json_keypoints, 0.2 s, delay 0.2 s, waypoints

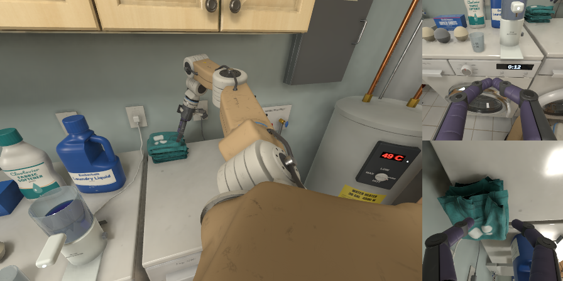R 360 -684 127, 37 11 -92, -36 93 -4, 63, tips 0 -39 146, 0 40 147. L 338 32 61, 54 -73 -41, -81 -59 0, 0, tips 0 7 145, 0 -7 146. Base. Head -75 32. Camera 47 -89 500, 23 -82 -52, -96 -27 0
{"right": {"points": [315.5, -697.1, 238.0, 374.8, -723.1, 128.7, 344.9, -645.4, 125.8], "thumb": [0.0, -39.5, 146.2], "index": [0.0, 40.4, 146.6]}, "left": {"points": [273.7, 119.7, 110.1, 330.3, 25.6, 60.6, 346.4, 37.5, 60.6], "thumb": [0.0, 6.8, 144.9], "index": [0.0, -6.6, 146.3]}, "base": [0.0, 0.0, 0.000], "head": [-1.302, 0.550]}

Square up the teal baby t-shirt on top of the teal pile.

{"right": {"points": [319.2, -692.3, 239.6, 374.7, -715.4, 129.1, 346.7, -645.7, 126.1], "thumb": [0.0, -35.1, 146.2], "index": [0.0, 35.4, 146.6]}, "left": {"points": [273.1, 119.5, 110.3, 330.2, 25.8, 60.7, 346.3, 37.7, 60.7], "thumb": [0.0, 4.1, 143.7], "index": [0.0, -2.9, 144.4]}, "base": [0.1, 0.0, 0.000]}
